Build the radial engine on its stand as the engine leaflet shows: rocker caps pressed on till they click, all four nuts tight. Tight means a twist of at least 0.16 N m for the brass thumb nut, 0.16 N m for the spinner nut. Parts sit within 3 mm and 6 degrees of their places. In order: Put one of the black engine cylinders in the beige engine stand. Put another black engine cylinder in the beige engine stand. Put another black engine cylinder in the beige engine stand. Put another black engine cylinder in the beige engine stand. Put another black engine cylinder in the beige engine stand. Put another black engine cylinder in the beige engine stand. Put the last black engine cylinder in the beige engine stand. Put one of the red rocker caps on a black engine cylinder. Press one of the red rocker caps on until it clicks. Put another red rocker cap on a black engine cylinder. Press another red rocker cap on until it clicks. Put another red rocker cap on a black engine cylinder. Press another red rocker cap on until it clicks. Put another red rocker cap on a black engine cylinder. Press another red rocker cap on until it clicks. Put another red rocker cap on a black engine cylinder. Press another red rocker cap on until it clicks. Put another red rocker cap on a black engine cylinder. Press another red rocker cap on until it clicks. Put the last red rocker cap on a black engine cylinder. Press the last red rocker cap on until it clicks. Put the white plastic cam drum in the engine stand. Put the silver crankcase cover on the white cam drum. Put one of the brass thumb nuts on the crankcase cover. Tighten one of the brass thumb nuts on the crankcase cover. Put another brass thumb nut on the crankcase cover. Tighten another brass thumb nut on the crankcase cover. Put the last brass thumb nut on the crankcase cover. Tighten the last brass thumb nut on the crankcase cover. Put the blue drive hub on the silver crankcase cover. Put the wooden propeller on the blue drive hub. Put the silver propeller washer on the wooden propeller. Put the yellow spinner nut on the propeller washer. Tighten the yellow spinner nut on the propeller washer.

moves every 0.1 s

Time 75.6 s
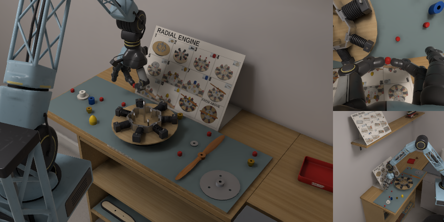C536 R471714577500600501436499577012t500479658i530601673m500515660r470600674e434564501

R514502461
R508509476
R504508490
Re498502504
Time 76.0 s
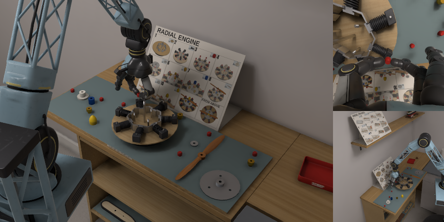C536 R475716565500600501436499577012t500479658i530601673m500515660r470600674e437562496

R500500500
hold
hold
hold
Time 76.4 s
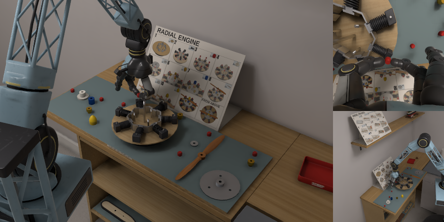C536 R475716565500600500436500577012t500479658i530601673m500515660r470600674e436562497

R500503500499500497500
R500505500498500494500
R499505501
R500504500i500499500m500497499
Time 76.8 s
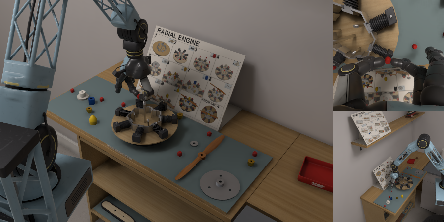C536 R475717565505600498436504577012t500479658i530601673m500515660r470600674e433563499

R501505500t500501500i500499500m500499500
R500505500t500499500i500501500m500501500
R499504500i500501500
Rt500499500m500501500
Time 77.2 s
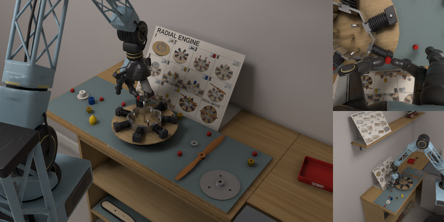C536 R475719565505600498436505577015t500478658i530601673m500516660r470600674e433563500

Rt500498500
Rt500496500m500503500
Rt500495500m500505500
R500498500t500497500i500504498r500504498
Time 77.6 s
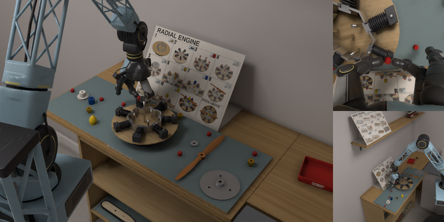C536 R476719565505600498436505577020t500475658i530601673m500519660r470600674e433563500

R501493499501500503500t500501500i500514492m500503500r500514491
R501489499502500506500t500501500i500516490r500516490
R499488501t500501500i500515489r500516489
R494491506i500511491r500512491
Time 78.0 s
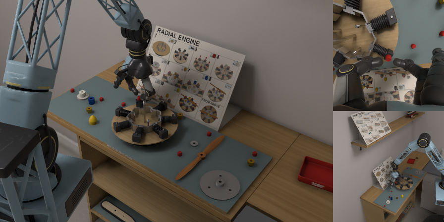C536 R476716565500600500436500577023t500475658i530616664m500522660r470616664e436562497

R491495510r500508493
R492499510i500505496
R495503506
R497506504
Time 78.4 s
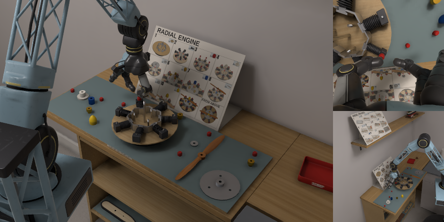C536 R472715569500600500436500577023t500475658i530625657m500522660r470624658e435562498

R498508502r500501499
R500508501
R500508500t500500501
R499509500
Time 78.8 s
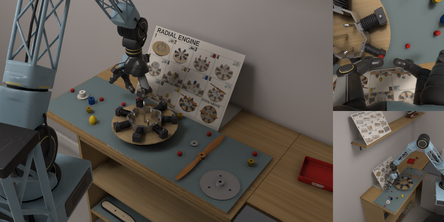C536 R472717569501600500436500577022t500476656i530625657m500522660r470624657e435563500

R499509500t500499503
hold
R499503501t500498505
R499497500
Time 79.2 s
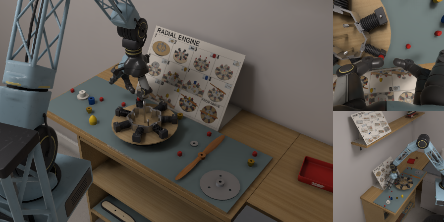C536 R472717569501600500436501577022t500477656i530625657m500522660r470624657e435563500

R501492498t500498505
R504488495
R508487491t500500499
R509489489t500501498
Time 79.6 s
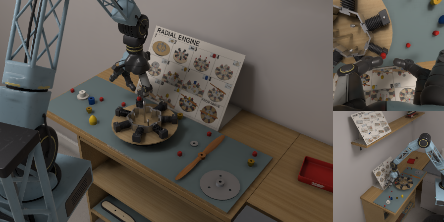C536 R474713567500600500436500577024t500475660i530625657m500522660r470624657e435561496

R507493492
hold
R500500499
hold
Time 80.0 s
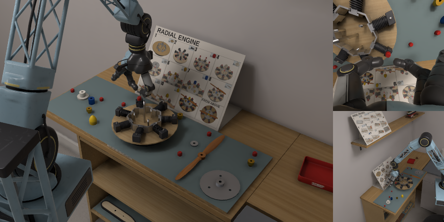C536 R475711565500600500436500577023t500476658i530625657m500522660r470624657e436560494

hold
hold
R491498506500505500500t500498500m500502500
R479498513500511500500
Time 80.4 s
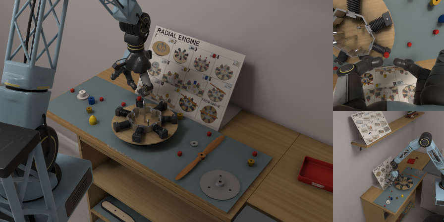C536 R473711566500600500440500580024t500475658i530625657m500523660r470624657e435560494

R465506521500518500500m500502500
R455516527500524500500
R449523532500527500500e466516530
R447524532500528500500
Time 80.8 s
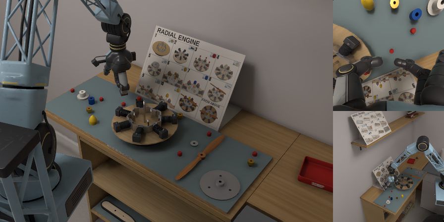C536 R454718578500600500471500596027t500474658i530625657m500524660r470624657e424564503

R449524530500527500500
R454522528501524500500
R464518522501519500500
R475513515501513500500
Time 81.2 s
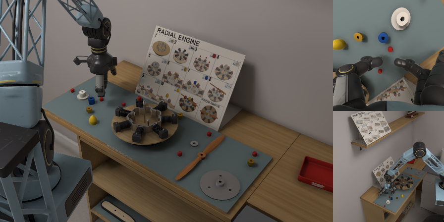C536 R436726589500600499504501600027t500474658i530625657m500524660r470624657e410572514

R489507507501506500500
R497502502
hold
hold
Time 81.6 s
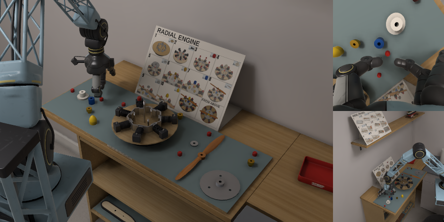C536 R434727590500600500507500600027t500474658i530625657m500524660r470624657e408574515

R500511499
R500522498t500503500m500498500
R500527498t500506500m500495500
R500522499m500495500
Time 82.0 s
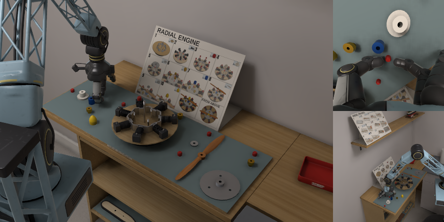C536 R434736589500600500506500600021t500477658i530625657m500521660r470625657e409577519

R500513500m500495500
Rt500503500m500495500
R500501500m500495500
Rt500498500m500499500
Rt500500499i500498501m500497498r500498502
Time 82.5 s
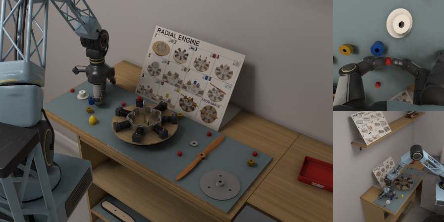C536 R434738589500600500506500600014t500479658i530625657m500517660r470624657e410579521

Rt500501498i500494505m500496497r500494505
Ri500493506m500497498r500493506
Rt500503499i500492506m500496499r500492506
Ri500492506r500492506
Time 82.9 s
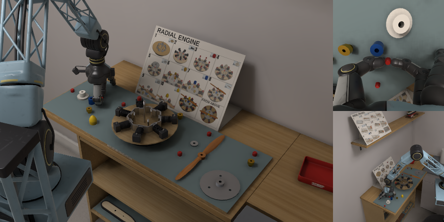C536 R434738589500600501506499600013t500479657i530619662m500516659r470619662e410579521

R500497499i500492506r500492506
R500493499i500492506r500492506
R500486499i500492505m500496498r500492505
R500480500i500492505r500492505e494492491
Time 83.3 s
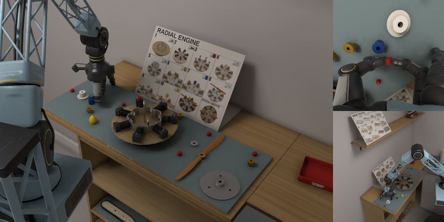C536 R434734589500600501506499600013t500480657i530610668m500516660r470609668e409577519

R501479500i500492505r500492505
R500482500i500492505r500493504
R500489500r500494503
hold
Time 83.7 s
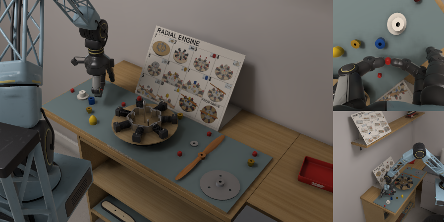C536 R434727589500600500506500600013t500480657i530602673m500516659r470601673e408573515

hold
hold
R508495488
R515489475
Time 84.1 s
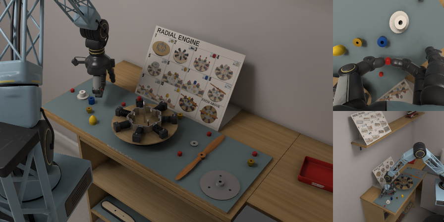C536 R436726586500600500507500600013t500480657i530601674m500516659r470600673e408572514

R523483462
R527481455
R529480451
R529480450
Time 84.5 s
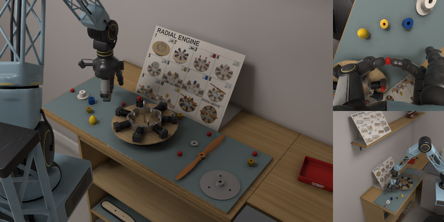C536 R448718567500600501506499600013t500480657i530601674m500516659r470600673e415562501

R528482453
R525487457
R518498469
R511506481
